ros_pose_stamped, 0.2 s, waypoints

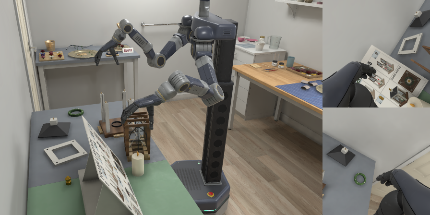R 594 61 1164, 0 0 -100, 100 2 0, 96, tips 15 -12 123, 21 106 124, 4 106 125, -13 107 122, -28 104 102. L 440 679 1093, 27 23 -93, -96 9 -26, 96, tips 15 11 123, 21 -104 125, 4 -106 125, -13 -106 122, -28 -104 102. Base. Camera 467 1717 1647, -11 -90 -42, -99 11 2
right_pose: {position: {x: 0.5943, y: 0.0613, z: 1.1645}, orientation: {x: 0.701, y: 0.714, z: -0.002, w: 0.001}}
right_gripper: {position: 0.0960}
right_thumb: {thumb_x: 0.0149, thumb_y: -0.0120, thumb_z: 0.1231}
right_index: {index_x: 0.0211, index_y: 0.1056, index_z: 0.1242}
right_middle: {middle_x: 0.0039, middle_y: 0.1063, middle_z: 0.1253}
right_ring: {ring_x: -0.0126, ring_y: 0.1067, ring_z: 0.1216}
right_little: {little_x: -0.0282, little_y: 0.1043, little_z: 0.1022}
left_pose: {position: {x: 0.4399, y: 0.6786, z: 1.0932}, orientation: {x: -0.676, y: 0.714, z: -0.008, w: 0.181}}
left_gripper: {position: 0.0960}
left_thumb: {thumb_x: 0.0151, thumb_y: 0.0111, thumb_z: 0.1233}
left_index: {index_x: 0.0211, index_y: -0.1044, index_z: 0.1245}
left_middle: {middle_x: 0.0040, middle_y: -0.1056, middle_z: 0.1253}
left_ring: {ring_x: -0.0125, ring_y: -0.1061, ring_z: 0.1216}
left_little: {little_x: -0.0282, little_y: -0.1042, little_z: 0.1023}
base: {forward: 0.0000, left: 0.0000, turn_left: 0.000}

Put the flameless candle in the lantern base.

right_pose: {position: {x: 0.5957, y: 0.0611, z: 1.1618}, orientation: {x: 0.657, y: 0.753, z: 0.010, w: -0.001}}
left_pose: {position: {x: 0.4395, y: 0.6783, z: 1.0621}, orientation: {x: -0.676, y: 0.714, z: -0.008, w: 0.181}}
left_gripper: {position: 0.0782}
left_thumb: {thumb_x: 0.0151, thumb_y: -0.0019, thumb_z: 0.1244}
left_index: {index_x: 0.0211, index_y: -0.0909, index_z: 0.1256}
left_middle: {middle_x: 0.0040, middle_y: -0.0930, middle_z: 0.1253}
left_ring: {ring_x: -0.0125, ring_y: -0.0935, ring_z: 0.1216}
left_little: {little_x: -0.0277, little_y: -0.0947, little_z: 0.1071}
